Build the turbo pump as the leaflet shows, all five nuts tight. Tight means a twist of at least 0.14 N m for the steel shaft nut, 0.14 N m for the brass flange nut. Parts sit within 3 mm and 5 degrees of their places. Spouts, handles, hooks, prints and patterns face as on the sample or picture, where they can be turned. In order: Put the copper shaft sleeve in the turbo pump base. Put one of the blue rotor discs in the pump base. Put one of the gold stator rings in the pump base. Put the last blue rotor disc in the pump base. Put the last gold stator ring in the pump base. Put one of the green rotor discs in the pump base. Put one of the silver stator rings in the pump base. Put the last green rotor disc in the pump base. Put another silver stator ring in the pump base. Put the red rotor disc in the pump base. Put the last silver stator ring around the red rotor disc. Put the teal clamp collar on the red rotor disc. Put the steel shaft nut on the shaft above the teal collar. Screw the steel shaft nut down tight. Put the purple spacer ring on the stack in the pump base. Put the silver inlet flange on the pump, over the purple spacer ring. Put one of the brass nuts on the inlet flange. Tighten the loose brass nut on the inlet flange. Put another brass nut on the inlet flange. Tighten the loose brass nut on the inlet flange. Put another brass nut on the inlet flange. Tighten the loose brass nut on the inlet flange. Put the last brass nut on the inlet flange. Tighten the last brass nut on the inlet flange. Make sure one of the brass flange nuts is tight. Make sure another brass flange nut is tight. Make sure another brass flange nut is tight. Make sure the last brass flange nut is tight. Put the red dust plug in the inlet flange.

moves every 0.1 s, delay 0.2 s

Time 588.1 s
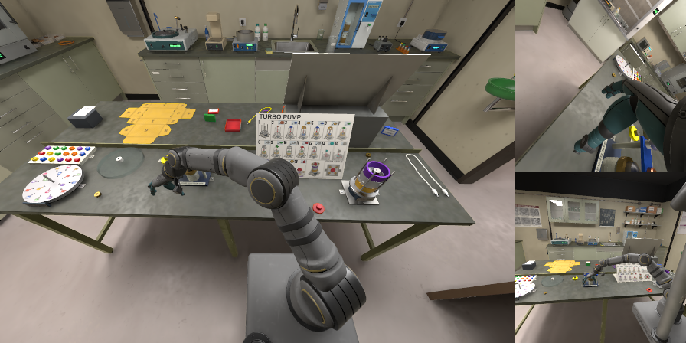C550 R417637342497600500400497502081t513485601i518594602m503594603e512571306 E500550

B500533500
B500537500
B500541500
B500544500
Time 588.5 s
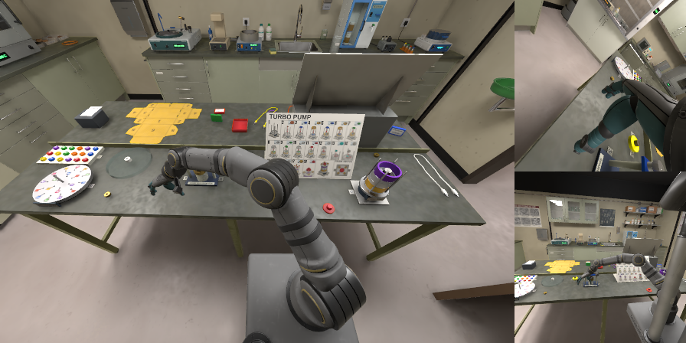C550 R417637342497600500400497502081t513485601i518594602m503594603e512571306 E500550

B500548500
B500551500
B501554500
B501557500
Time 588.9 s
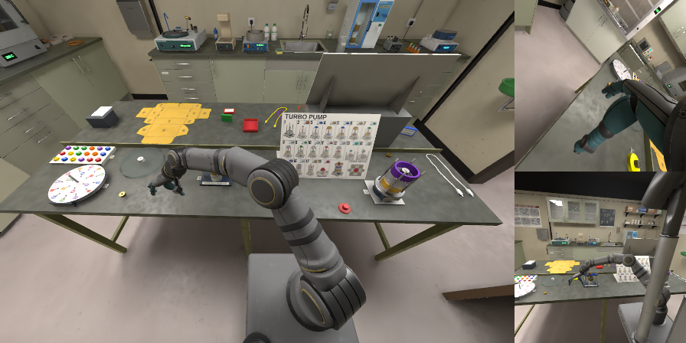C550 R417637342497600500400497502081t513485601i518594602m503594603e513571306 E500550

B500560500
B500563500
B500565500
B500567500
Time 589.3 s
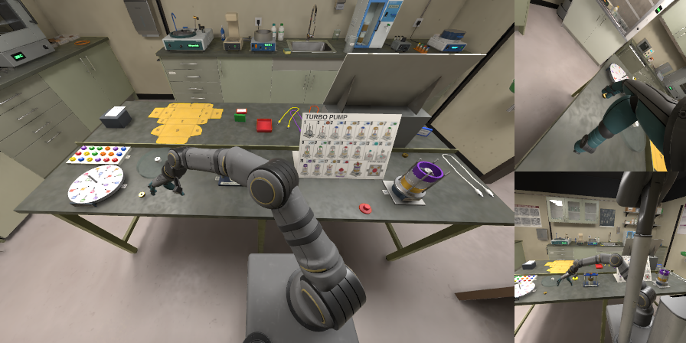C550 R417637342497600500400497502081t513485601i518594602m503594603e514571306 E500550

B500570500
B500572500
B500574500
B500576499
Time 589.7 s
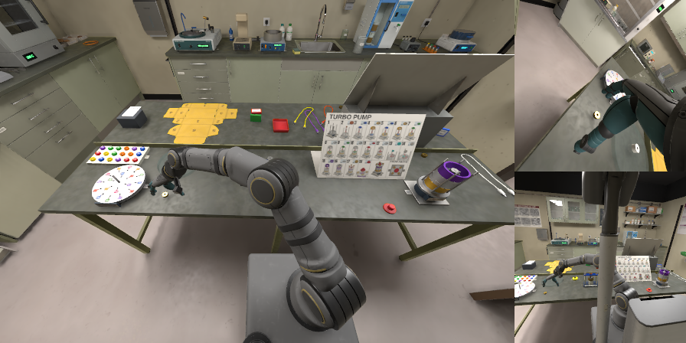C550 R417637342497600500400497502081t513485601i518594602m503594603e514571306 E500550

B501578499
B501579500
B500580500
B500581500
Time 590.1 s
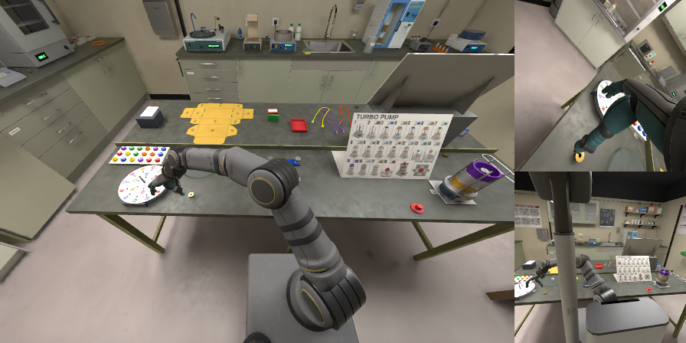C550 R417637342497600500400497502081t513485601i518594602m503594603e515571306 E500550

B500581500
B500582500
B500582500
B500583500
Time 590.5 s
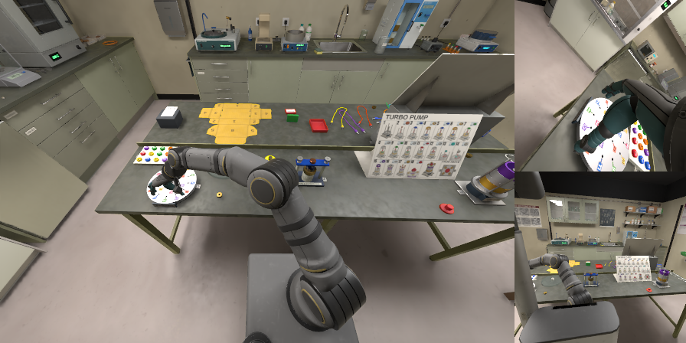C550 R417637342497600500400497502081t513485601i518594602m503594603e515571306 E500550

B500583500
B500583500
B500582500
B500581500
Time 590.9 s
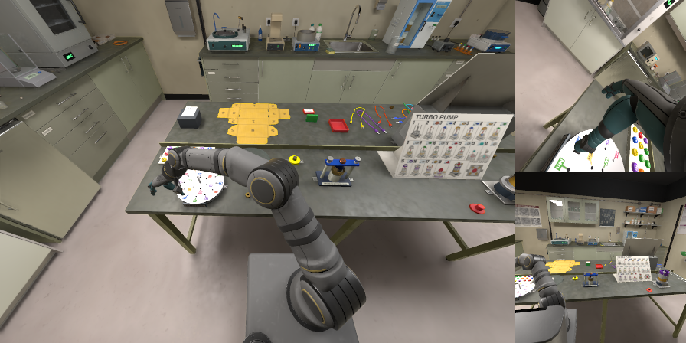C550 R417637342497600500400497502081t513485601i518594602m503594603e515571306 E500550

B501580500
B501580500
B500579500
B500577499
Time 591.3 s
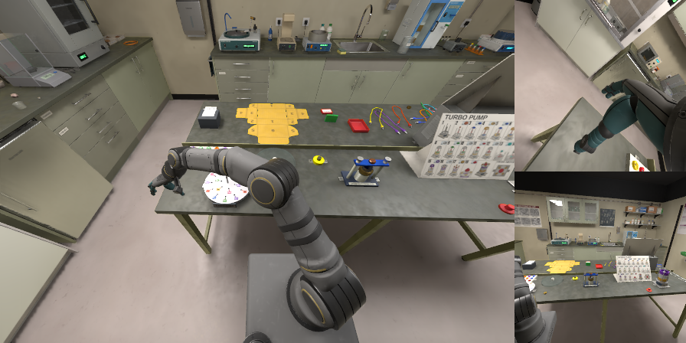C550 R417637342497600500400497502081t513485601i518594602m503594603e515571306 E500550

B500575500
B500573500
B500571500
B500569500
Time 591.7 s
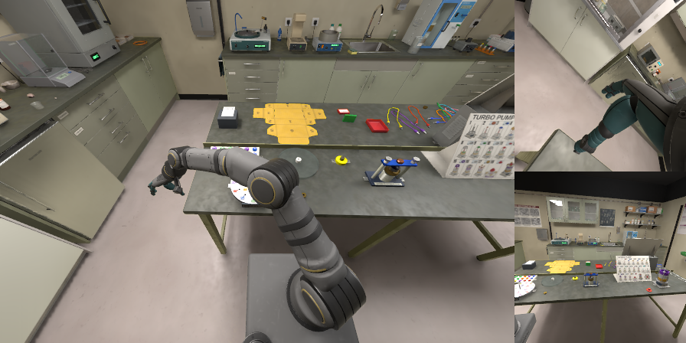C550 R417637342497600500400497502081t513485601i518594602m503594603e515571306 E500550

B500567500
B500565500
B501562500
B501559500
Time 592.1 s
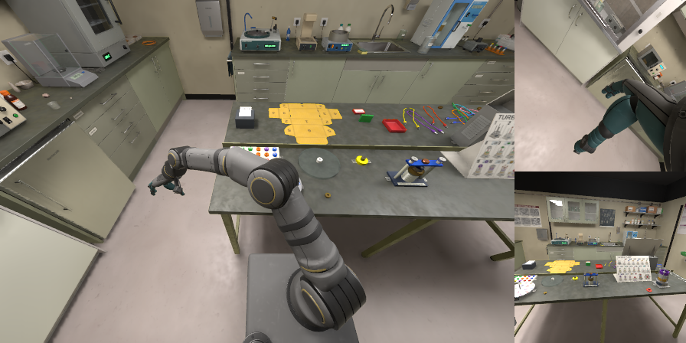C550 R417637342497600500400497502081t513485601i518594602m503594603e514571306 E500550

B500556500
B500553500
B500550500
B500547500
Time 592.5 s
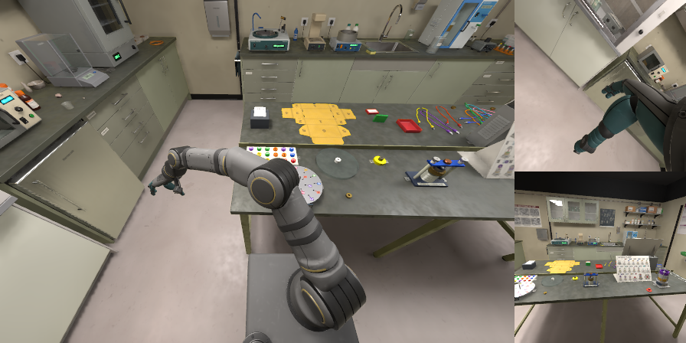C550 R417637342497600500400497502081t513485601i518594602m503594603e514571306 E500550

B500543499
B500539500
B500535500
B500532500
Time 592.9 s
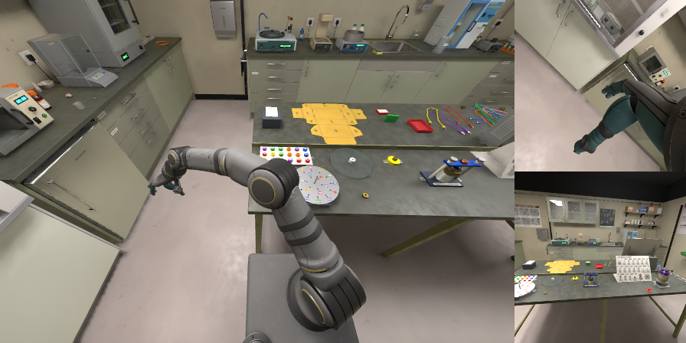C550 R418637342497600500400497502081t513485601i518594602m503594603e513571306 E500550

B500528500
B500525500
B500521500
B500517500
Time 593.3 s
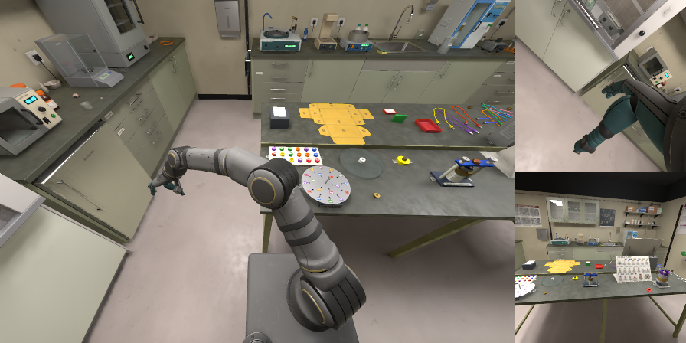C550 R418637342497600500400497502081t513485601i518594602m503594603e513571306 E500550

B500512500
B500508500
hold
hold
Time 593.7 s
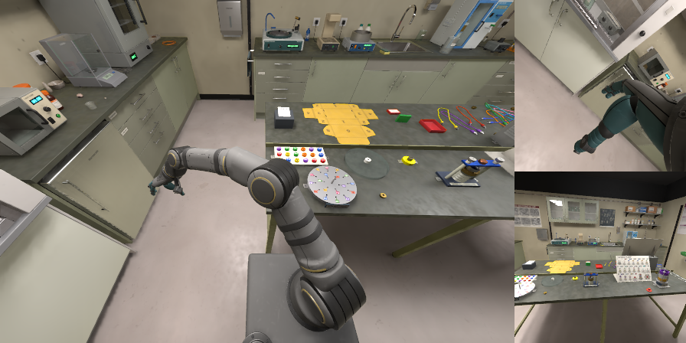C550 R418637342497600500400497502081t513485601i518594602m503594603e512571306 E500550

hold
hold
hold
hold
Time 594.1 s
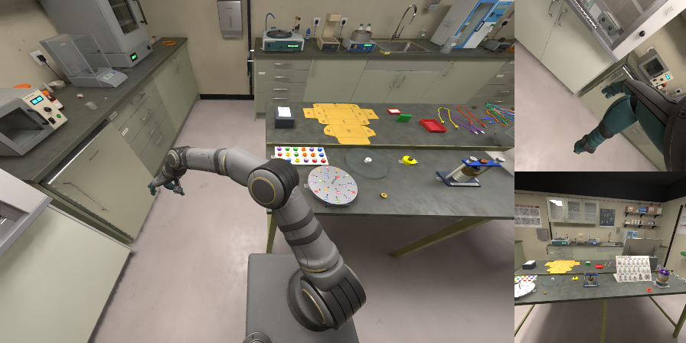C550 R417637342497600500400497502081t513485601i518594602m503594603e511571306 E500550

B500503496
B500508489
B501515481
B501520474
B502525468
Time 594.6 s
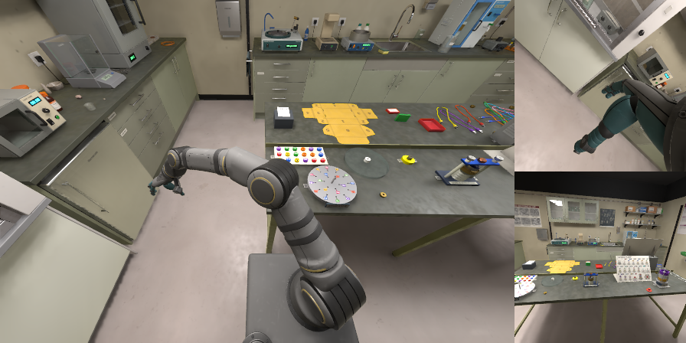C550 R417637342497600500400497502081t513485601i518594602m503594603e510571306 E500550

B502530461
B503535454
B503540447
B504545442
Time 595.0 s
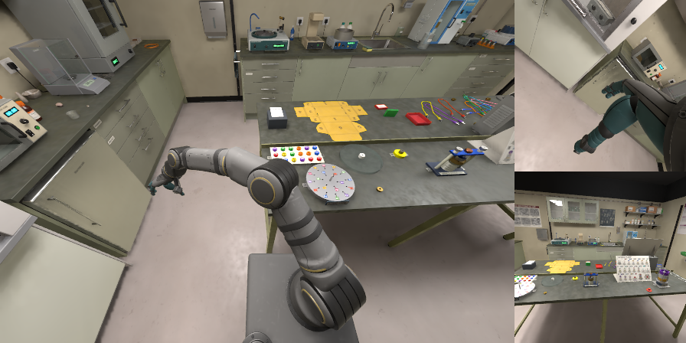C550 R417637342497600500400497502081t513485601i518594602m503594603e510571306 E500550

B505549436
B506552431
B506556426
B506559423
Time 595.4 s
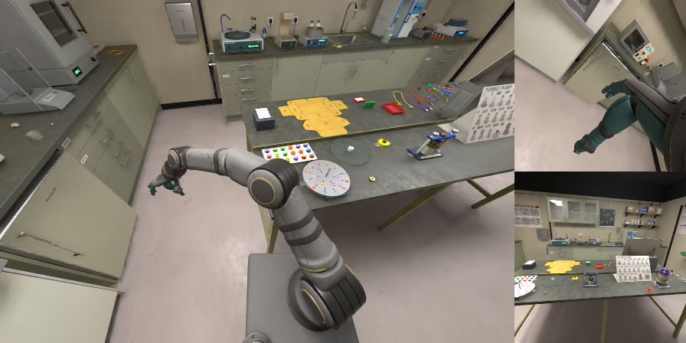C550 R417637342497600500400497502081t513485601i518594602m503594603e511571307 E500550

B507562419
B508564415
B508566412
B508568411
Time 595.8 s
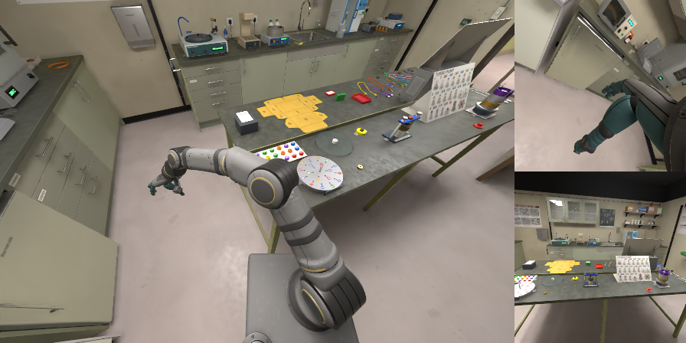C550 R417637342497600500400497502081t513485601i518594602m503594603e511571307 E500550

B508569410
B508569409
B509569408
B509569408
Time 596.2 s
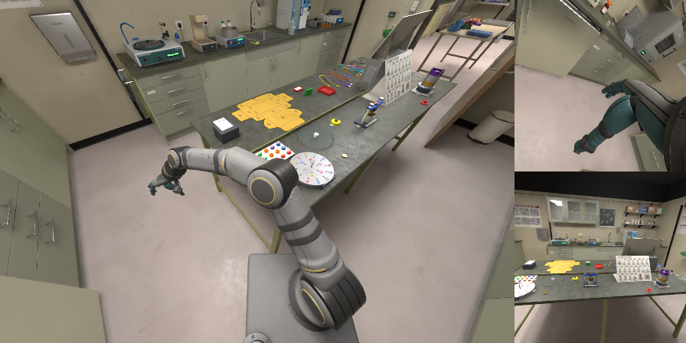C550 R417637342497600500400497502081t513485601i518594602m503594603e511571307 E500550

B508569409
B508567411
B508566414
B507564416
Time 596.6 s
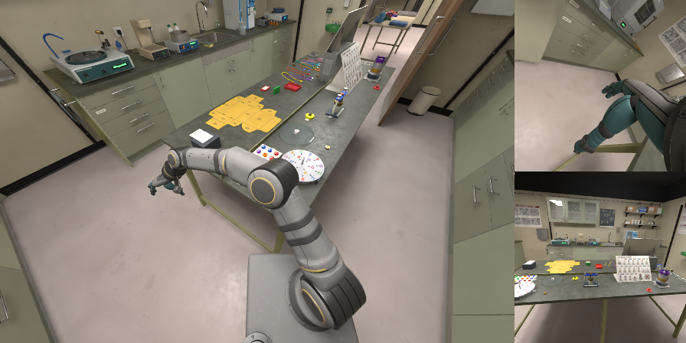C550 R417637342497600500400497502081t513485601i518594602m503594603e511571306 E500550

B506561419
B506558423
B506555428
B506552432
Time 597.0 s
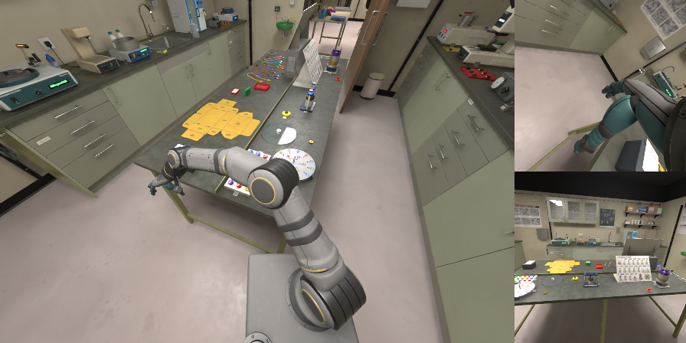C550 R418637342497600500400497502081t513485601i518594602m503594603e511571306 E500550

B505548437
B504544443
B503539449
B503534455
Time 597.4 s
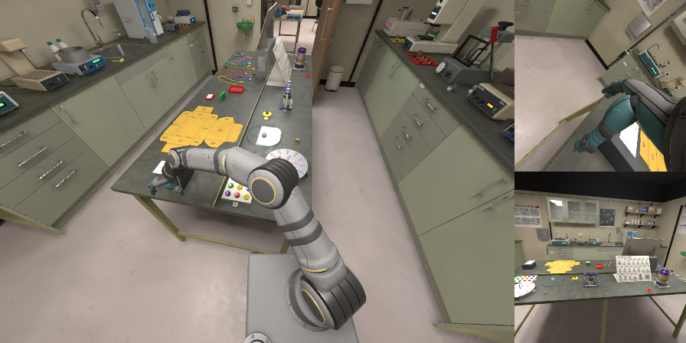C550 R417637342497600500400497502081t513485601i518594602m503594603e511571306 E500550

B502529462
B502524469
B501518476
B501513483
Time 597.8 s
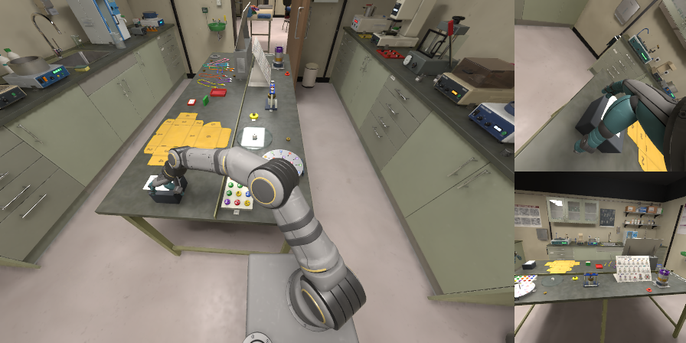C550 R418637342497600500400497502081t513485601i518594602m503594603e511570306 E500550

B500507490
B500504496
B500505500
B500511501
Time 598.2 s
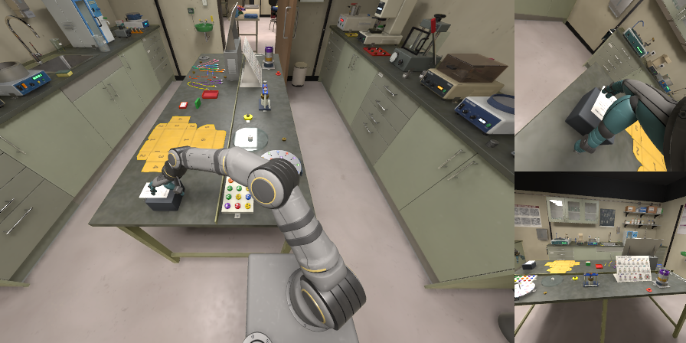C550 R418637342497600500400497502081t513485601i518594602m503594603e511570306 E500550

B500519500
B500526500
B500533500
B500539501
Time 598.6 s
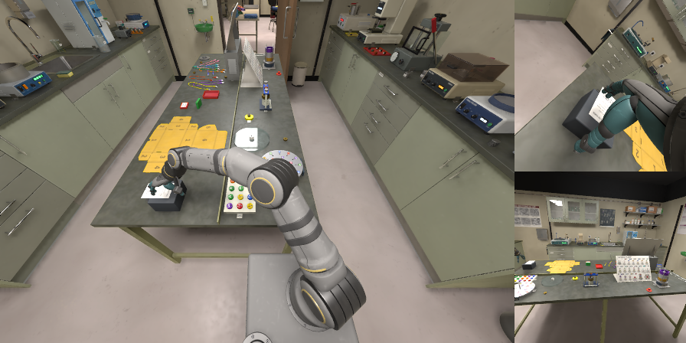C550 R417637342497600500400497502081t513485601i518594602m503594603e510571306 E500550

B500545501
B500551501
B500556500
B500561501
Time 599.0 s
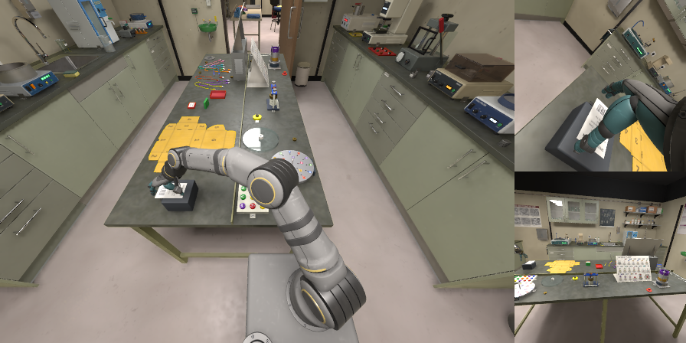C550 R417637342497600500400497502081t513485601i518594602m503594603e511571306 E500550

B500565501
B500569501
B500573501
B500575501
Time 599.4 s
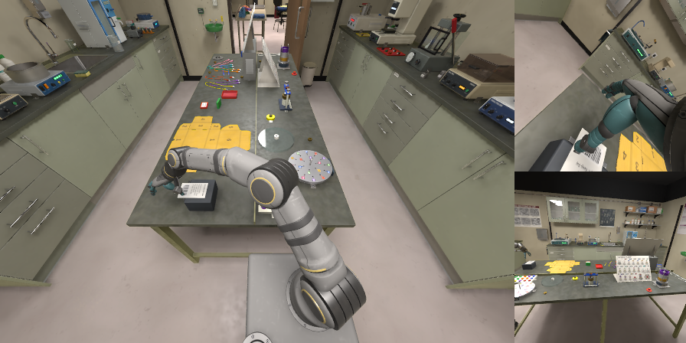C550 R417637342497600500400497502081t513485601i518594602m503594603e511571306 E500550

B500577501
B500578501
B500579501
B500580501
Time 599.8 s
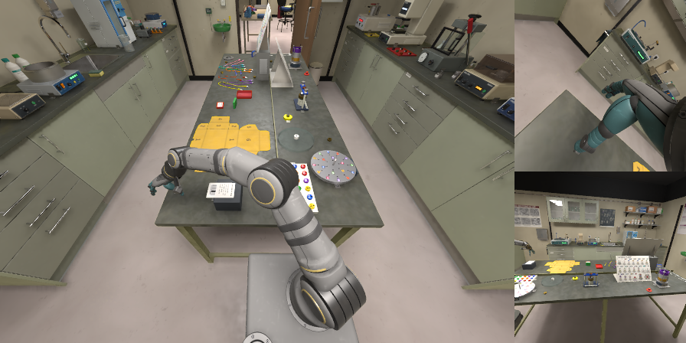C550 R417637342497600500400497502081t513485601i518594602m503594603e511571306 E500550

B500579501
B500578501
B500576501
B500574501
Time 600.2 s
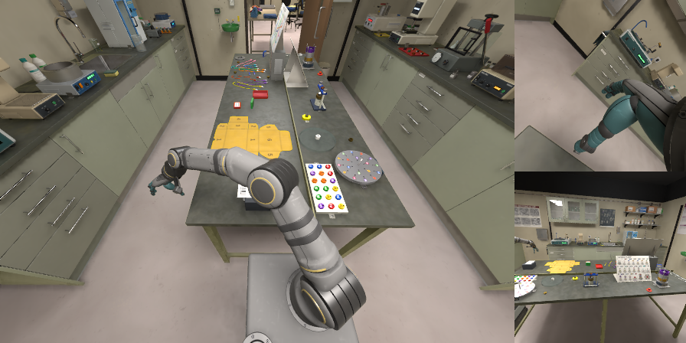C550 R417637342497600500400497502081t513485601i518594602m503594603e511571306 E500550

B500571501
B500567501
B500563500
B500558500
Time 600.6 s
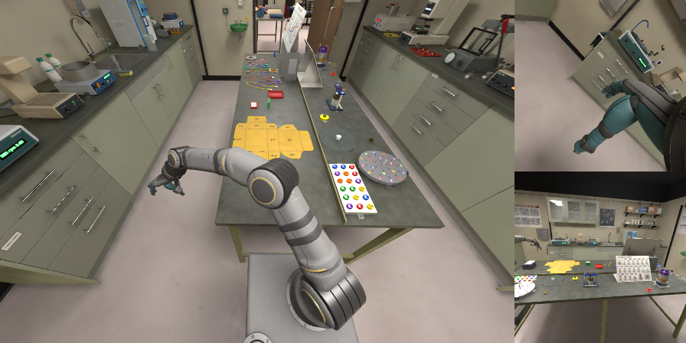C550 R417637342497600500400497502081t513485601i518594602m503594603e511571306 E500550

B500553501
B500548501
B500542501
B500536500
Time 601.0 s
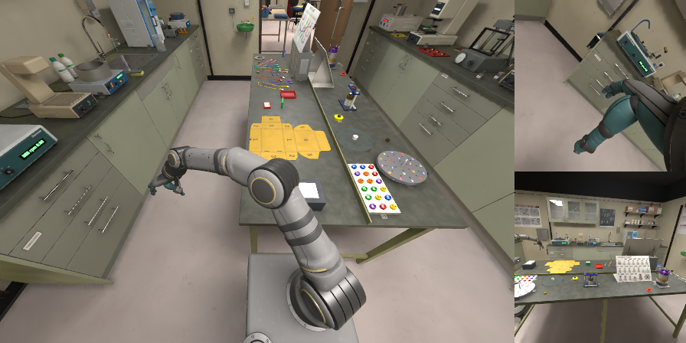C550 R418637342497600500400497502081t513485601i518594602m503594603e511570306 E500550

B499529500
B500523500
B500516500
B500509500
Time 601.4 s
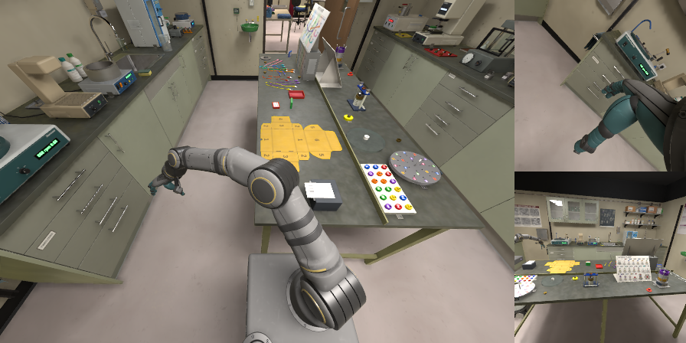C550 R418637342497600500400497502081t513485601i518594602m503594603e512570306 E500550

B500504499
B500504494
B500509487
B500515479
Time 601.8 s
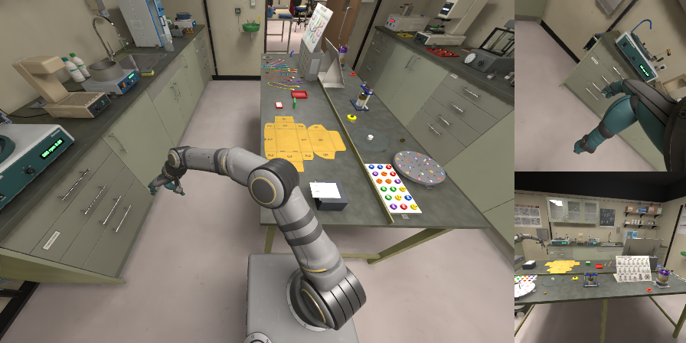C550 R418637342497600500400497502081t513485601i518594602m503594603e511570306 E500550

B501521473
B501527466
B501532459
B501537451
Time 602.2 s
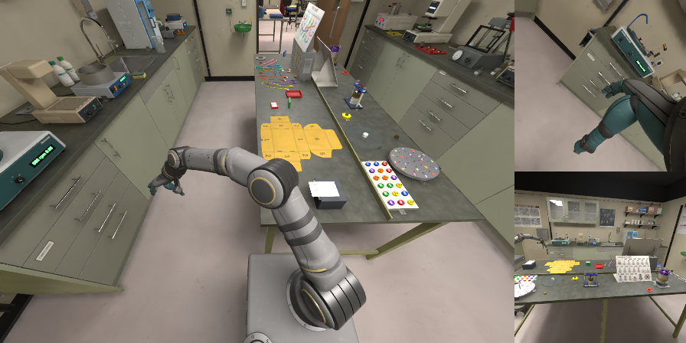C550 R417637342497600500400497502081t513485601i518594602m503594603e511571306 E500550

B502541445
B503545440
B503549435
B503553429
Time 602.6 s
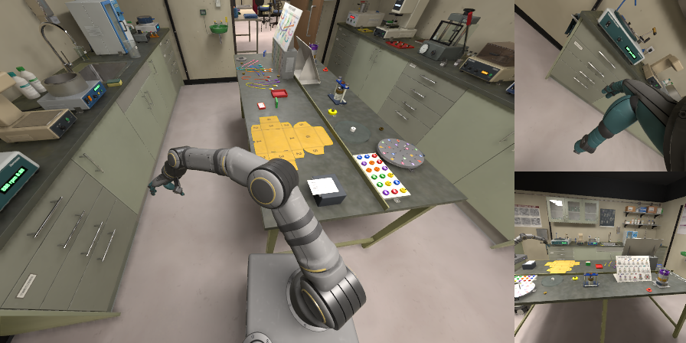C550 R417637342497600500400497502081t513485601i518594602m503594603e511571307 E500550

B504557425
B504560421
B505563417
B505565414
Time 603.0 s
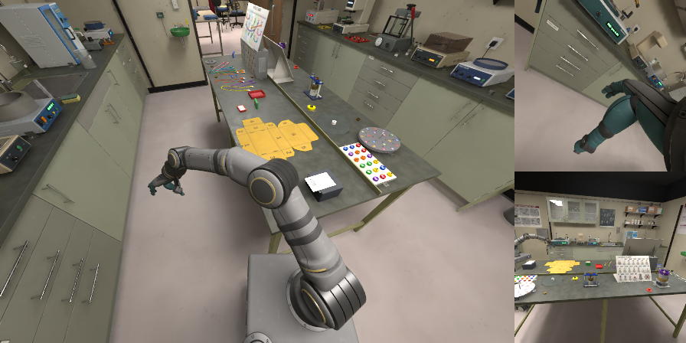C550 R417637342497600500400497502081t513485601i518594602m503594603e511571307 E500550

B506566412
B505567410
B506568409
B506569408
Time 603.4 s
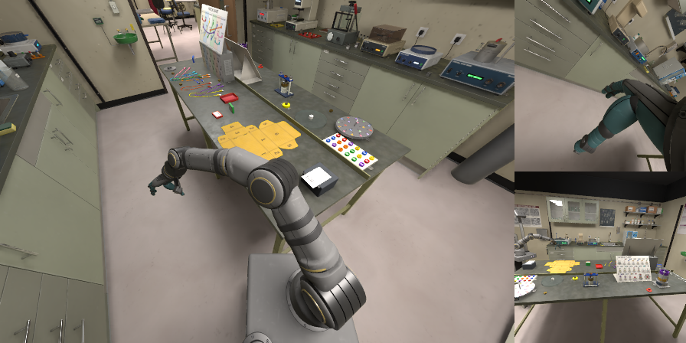C550 R417637342497600500400497502081t513485601i518594602m503594603e511571307 E500550

B506569408
B505569409
B505568410
B505567412
